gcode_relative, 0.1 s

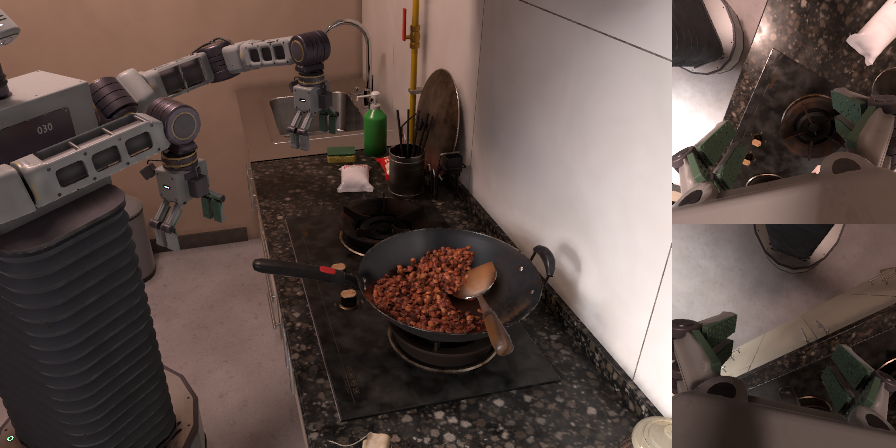R 504 54 250, 0 0 -100, 0 100 0, 112. L 468 524 263, 0 0 -100, 0 100 0, 112. Camera 1324 -643 867, -49 71 -51, 84 55 -3

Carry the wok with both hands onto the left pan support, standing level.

T1 G91 G1 X0.3 Y0.8 Z-12.1
T2 G91 G1 X0.7 Y-0.3 Z-11.6
